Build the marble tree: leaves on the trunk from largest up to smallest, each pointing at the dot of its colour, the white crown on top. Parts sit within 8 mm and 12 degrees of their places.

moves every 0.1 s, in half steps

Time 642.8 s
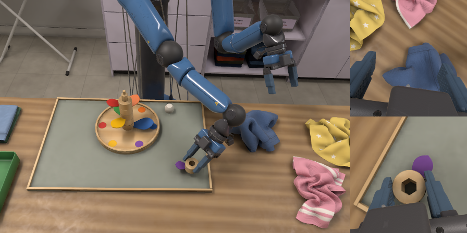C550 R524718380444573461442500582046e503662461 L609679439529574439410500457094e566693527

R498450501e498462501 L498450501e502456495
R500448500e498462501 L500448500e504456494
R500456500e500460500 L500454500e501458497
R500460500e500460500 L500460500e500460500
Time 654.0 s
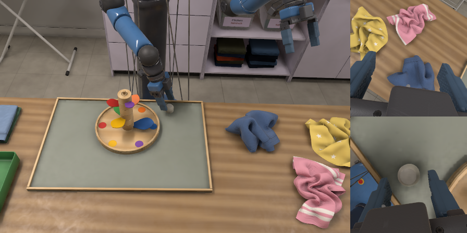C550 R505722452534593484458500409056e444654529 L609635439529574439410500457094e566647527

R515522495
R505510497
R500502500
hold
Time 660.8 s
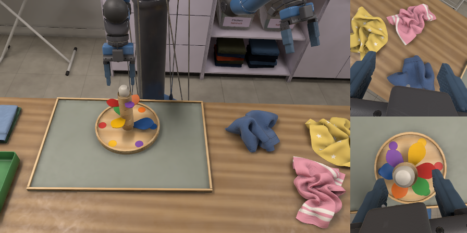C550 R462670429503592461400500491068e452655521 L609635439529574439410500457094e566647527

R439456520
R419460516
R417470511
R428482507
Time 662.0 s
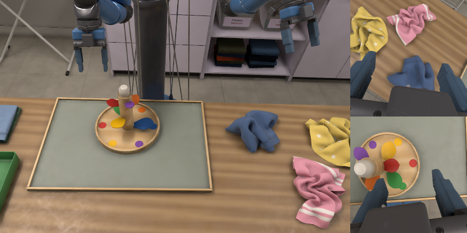C550 R441661433504592461400500491068e453656518 L609635439529574439410500457094e566647527

hold
hold
hold
hold
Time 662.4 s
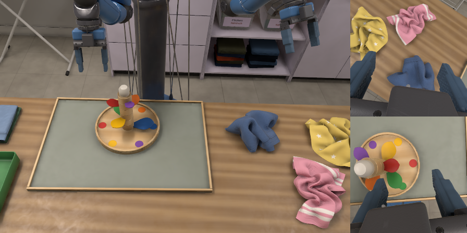C550 R441661433504592461400500491068e453656518 L609635439529574439410500457094e566647527

hold
R500500500
done
